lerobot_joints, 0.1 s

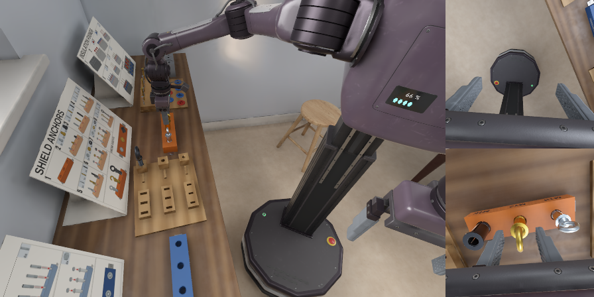R joints 113 137 -120 68 -71 -10 85, 2 -690 99, 0 0 -100, 87 49 0, 46. L joints 152 -1 -131 115 -27 42 -154, 375 -19 385, 0 0 -100, 0 -100 0, 110. Torso joints 824. Base. Camera 593 -226 730, -63 -22 -75, -39 92 5
{"right_j1.pos": 112.5, "right_j2.pos": 136.7, "right_j3.pos": -119.6, "right_j4.pos": 68.0, "right_j5.pos": -71.0, "right_j6.pos": -10.1, "right_j7.pos": 84.8, "right_grip.pos": 42, "left_j1.pos": 152.3, "left_j2.pos": -0.9, "left_j3.pos": -131.4, "left_j4.pos": 114.8, "left_j5.pos": -27.1, "left_j6.pos": 42.2, "left_j7.pos": -153.6, "left_grip.pos": 100, "t1.pos": 824.5, "forward.pos": 0.0, "left.pos": 0.0, "turn_left.pos": 0.0}

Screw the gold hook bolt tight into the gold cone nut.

{"right_j1.pos": 108.5, "right_j2.pos": 134.9, "right_j3.pos": -121.5, "right_j4.pos": 69.0, "right_j5.pos": -68.3, "right_j6.pos": -5.8, "right_j7.pos": 68.9, "right_grip.pos": 42, "left_j1.pos": 152.3, "left_j2.pos": -1.0, "left_j3.pos": -131.4, "left_j4.pos": 114.7, "left_j5.pos": -27.1, "left_j6.pos": 42.2, "left_j7.pos": -153.6, "left_grip.pos": 100, "t1.pos": 824.5, "forward.pos": 0.0, "left.pos": 0.0, "turn_left.pos": 0.0}
